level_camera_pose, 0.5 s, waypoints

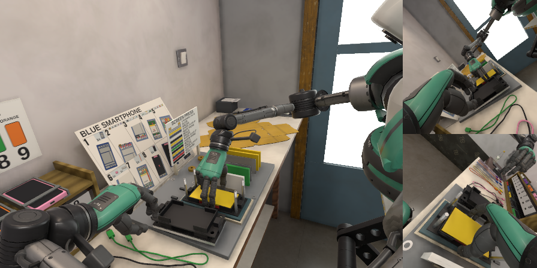R 6 448 589, -3 100 -1, -49 -3 -87, 73, tips 15 3 124, 24 91 125, 6 91 125, -10 40 62, -22 40 57. L -142 338 383, 23 87 44, -43 50 -75, 17, tips 15 -31 124, 24 -63 125, 6 -63 125, -10 -40 66, -21 -39 60. Base. Camera 494, -3 38 92, 100 9 0
R501612397497600499451497413073t500500500i500500500m500500500r500500500l500500500 L465584346523587544457550425017t500500500i500500500m500500500r500500500l500500500 B500500500

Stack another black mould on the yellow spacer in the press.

R501605397498600499451498413091t500491500i500509500m500509500r500500503l500499503 Li500499500
